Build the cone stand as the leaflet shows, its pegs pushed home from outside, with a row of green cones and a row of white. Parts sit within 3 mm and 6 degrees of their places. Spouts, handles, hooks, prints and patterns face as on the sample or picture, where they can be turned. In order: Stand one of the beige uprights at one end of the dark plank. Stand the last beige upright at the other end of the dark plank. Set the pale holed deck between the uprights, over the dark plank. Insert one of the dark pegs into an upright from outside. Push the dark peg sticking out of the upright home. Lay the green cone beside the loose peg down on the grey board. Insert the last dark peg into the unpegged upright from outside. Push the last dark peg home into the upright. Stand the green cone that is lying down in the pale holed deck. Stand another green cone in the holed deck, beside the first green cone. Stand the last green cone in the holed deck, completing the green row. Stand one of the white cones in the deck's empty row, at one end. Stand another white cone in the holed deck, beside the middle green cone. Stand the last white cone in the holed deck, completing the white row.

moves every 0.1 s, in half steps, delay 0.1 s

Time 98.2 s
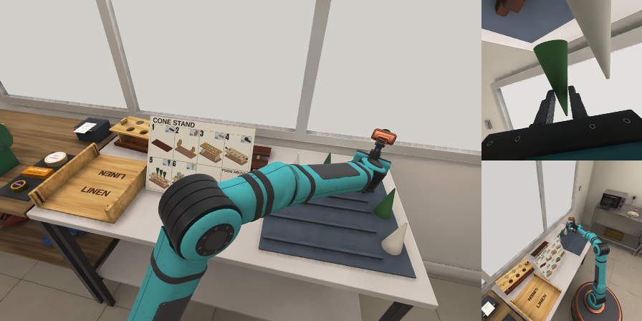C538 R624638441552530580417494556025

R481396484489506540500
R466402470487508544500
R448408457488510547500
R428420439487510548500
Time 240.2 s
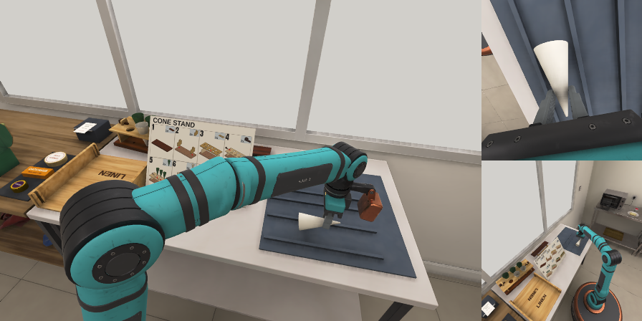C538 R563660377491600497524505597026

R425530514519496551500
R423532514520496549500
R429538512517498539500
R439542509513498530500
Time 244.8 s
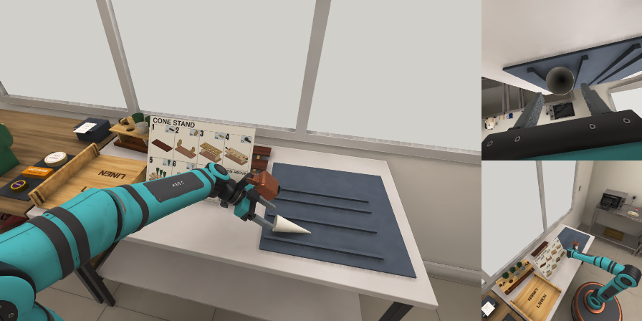C538 R526661384581557486517499598069

hold
hold
R500500498
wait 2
R505510497
R511520496500500500496
R517530494
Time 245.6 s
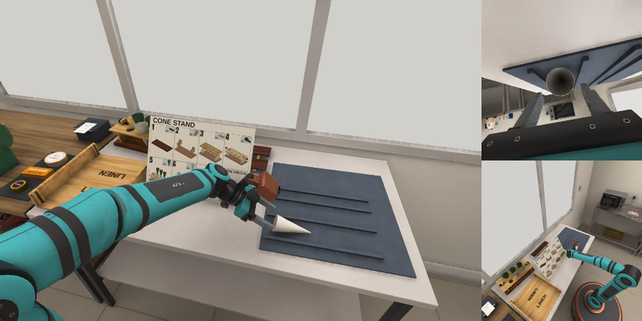C538 R526662384581557486517500598068

R520534496498500500496
R517532494
R513526495500500500496
R507516496
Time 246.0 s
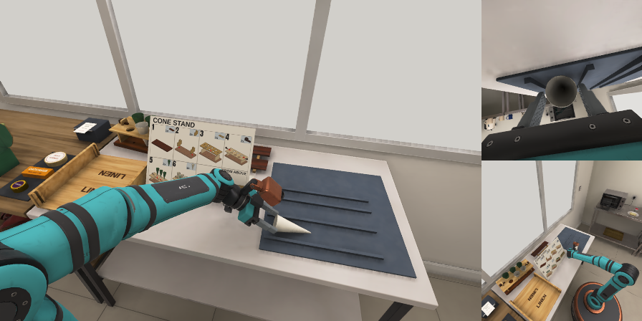C538 R529667383581557486517500598057

R504508497500500500496
hold
R500502498500500500500
hold
R500502500500500500496
hold
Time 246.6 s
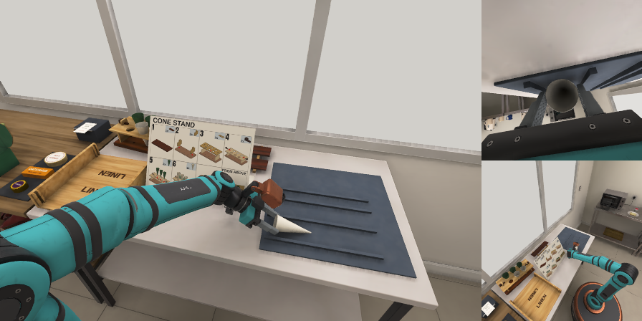C538 R530669383581557486517500599055

hold
R500488498
R498468500
R489434508498498500500
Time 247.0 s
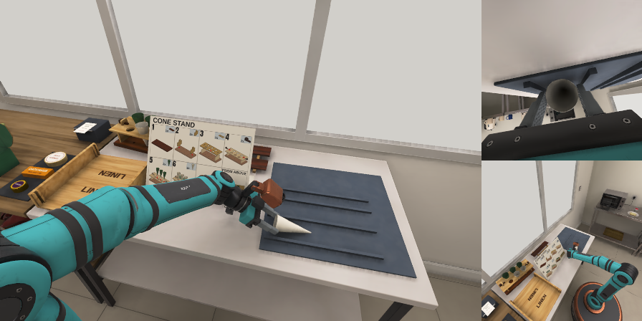C538 R530668383581557486517500598055

R475402517495494503500
R459378529487488505500
R448368537481482508500
R444368540473476511500
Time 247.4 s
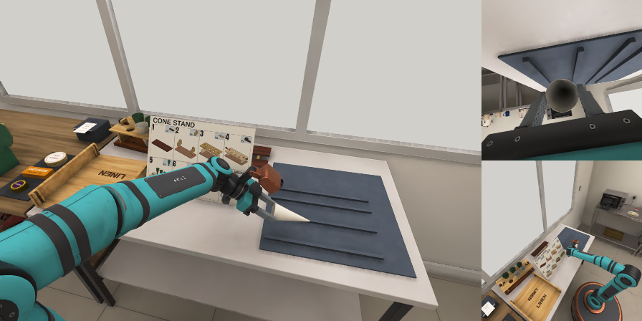C538 R525652387580558486512506599055

R444372541468472513500
R446382539465468514500
R451392536463466515500
R453400534463464515500
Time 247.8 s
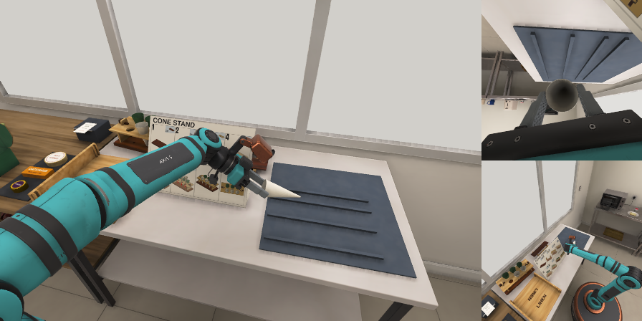C538 R518636393578561488498521598055

R455404533464464515500
R456404533465462514500
R455406533464462514500
R455408532465462514500
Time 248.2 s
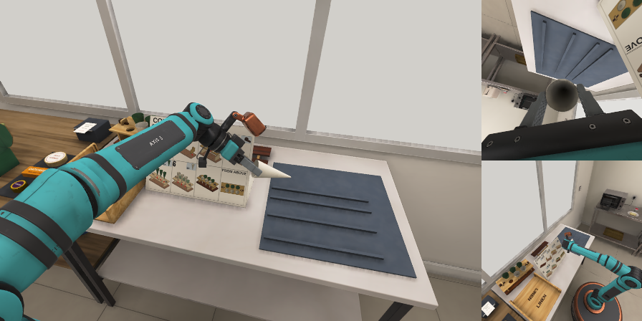C538 R510619399575566491475541588055

R452410535464460513500
R450412538466460514500
R447414539467460512500
R444416541467460512500
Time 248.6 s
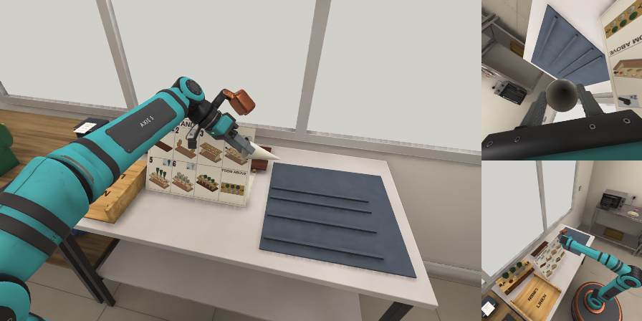C538 R503606405572569493455553571055

R441420544467460513500
R437424546467458511500
R436428548467458511500
R432432550467458510500
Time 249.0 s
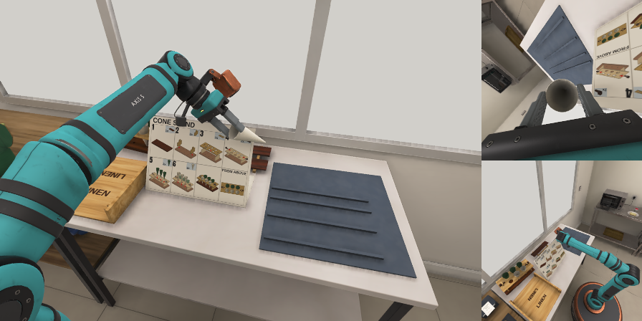C538 R495596411569572496440560552055

R429436553468458511500
R426442555468458510500
R424448557469456510500
R423452559471456508500
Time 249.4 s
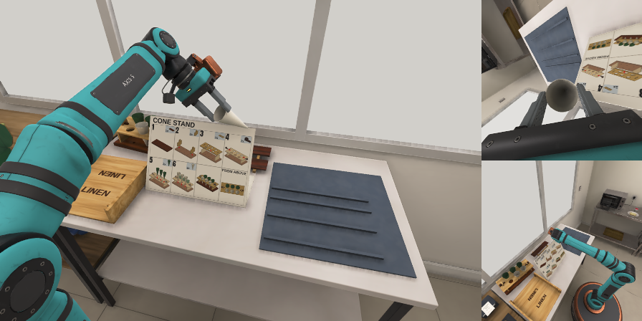C538 R484586419565576498427564526055

R420456559471456509500
R419464560472456510500
R417468562471456509500
R416474564472454509500
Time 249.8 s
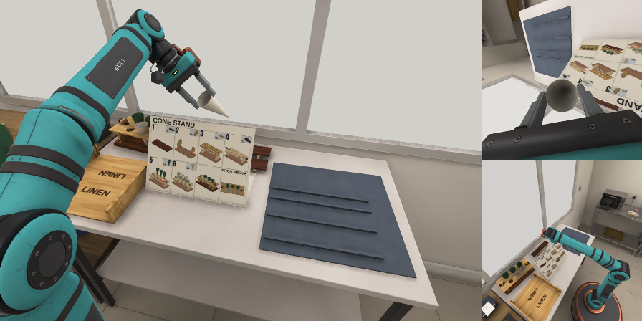C538 R472580429562579501421562498055

R416478565473454508500
R415484564472454508500
R416486563474454506500
R414492566475454506500
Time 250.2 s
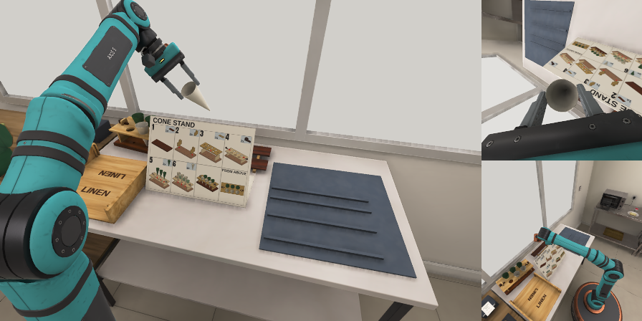C538 R459577439558581504423556470055

R414496567475452507500
R415500565474452506500
R414502566475452505500
R414504565476452504500
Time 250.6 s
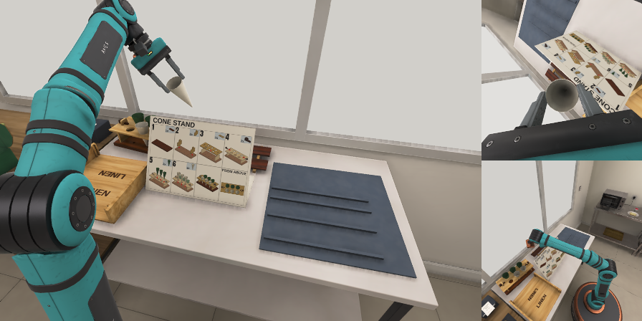C538 R446576449554584506432548445055

R414506565478452504500
R415508564477452505500
R416512564478452505500
R416514565478450503500
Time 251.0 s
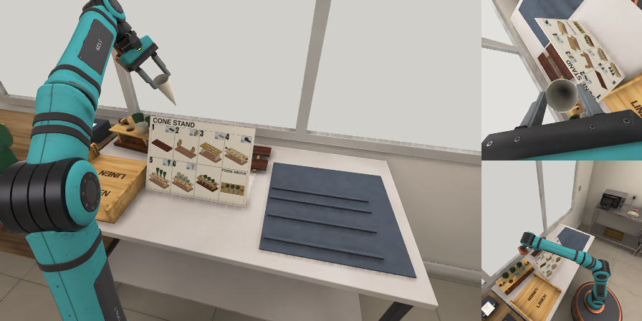C538 R432577460550586509448539424055

R418518564479450504500
R416522564479450504500
R417524564479450502500
R418528563482450502500
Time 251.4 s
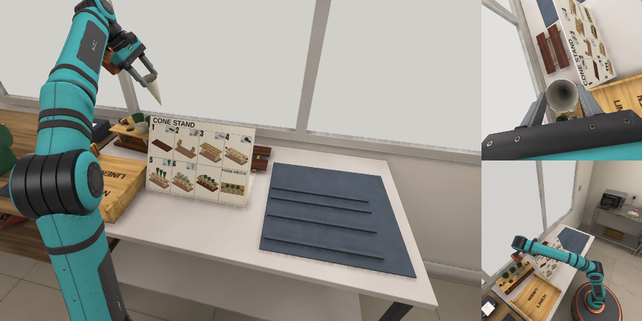C538 R419581470546588512470528409055

R418530562482450501500
R421534561482448502500
R423540561482448500500
R424546559484448501500
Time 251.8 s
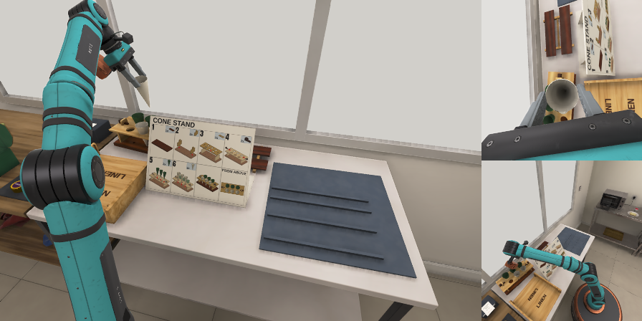C538 R407586480542590515496518402055

R426550558484448500500
R428554555486448499500
R428560554486448500500
R424570557486448499500
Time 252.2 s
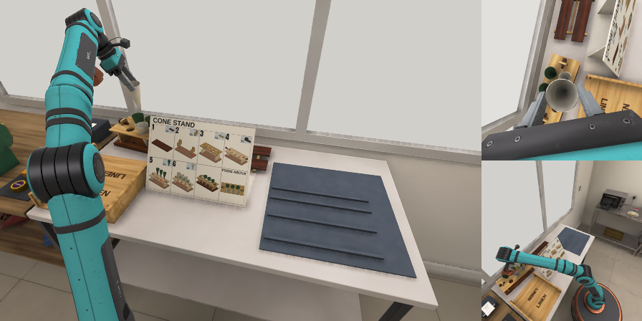C538 R393595490537591518526509404055

R422580561486450498500
R415590565488454498500
R411594568489460500500
R417592565493468501500
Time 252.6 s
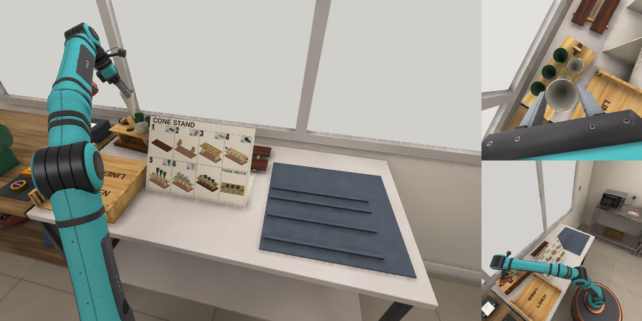C538 R381608500533592521550502413055

R427584557496478500500
R446570539
R468552522
R487530508
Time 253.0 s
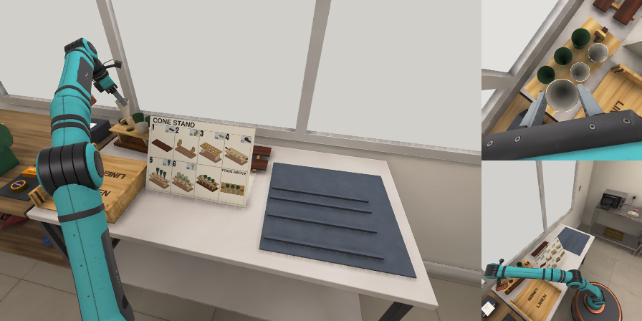C538 R371619508532592522557500418055

hold
hold
hold
hold
hold
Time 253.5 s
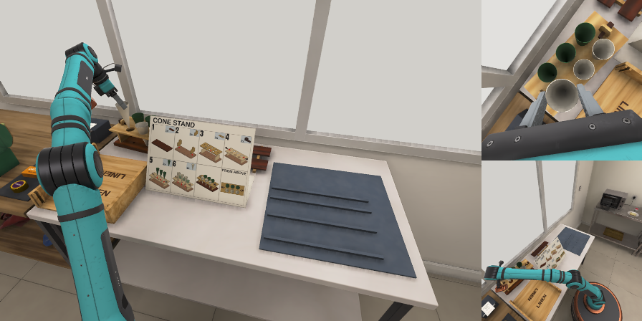C538 R370622509532592522558500418055

hold
R502496497
R504496498
hold
hold
R502496497
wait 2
R502508497500498500500
R502524497
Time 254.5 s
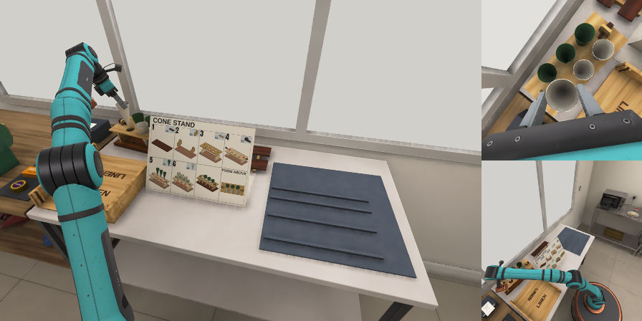C538 R371622509532592522558500418055

R502550497
R501570498
R501582498503500500500
R501586498
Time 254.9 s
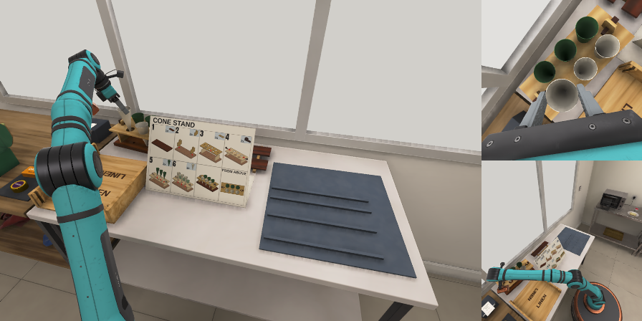C538 R371630509532592522558499419055

R502572497
R502556497
R502540497
R502528497
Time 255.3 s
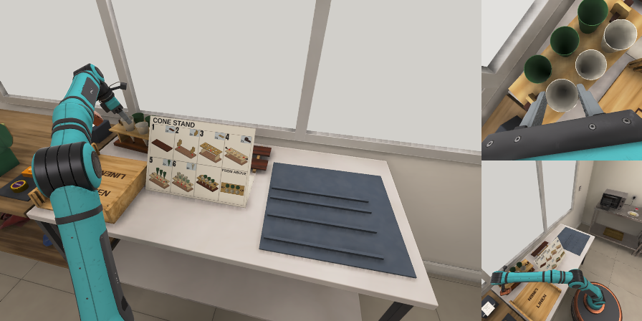C538 R371642509532592523558500419055

R502516497
R501508498500500500510
R501500498500500500509
hold
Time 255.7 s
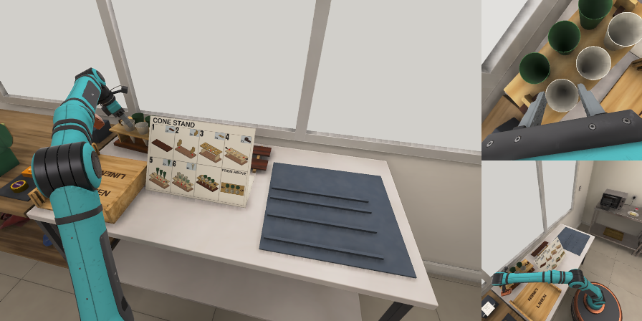C538 R371645509532592523558500419064

hold
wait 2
R502486497
R502472494
R504448481502500504500
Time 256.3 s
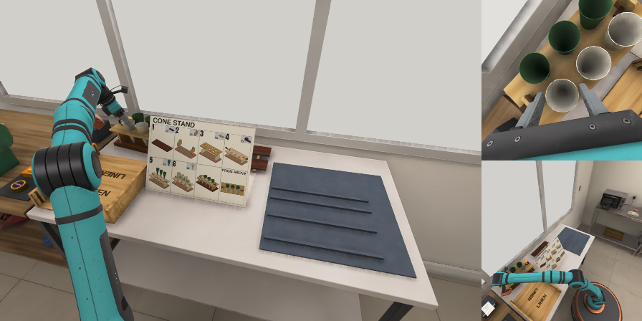C538 R371644509532592523558500419064

R507428463504498508500
R515416436507496515500
R519414414507496520540
R523414400509496524540
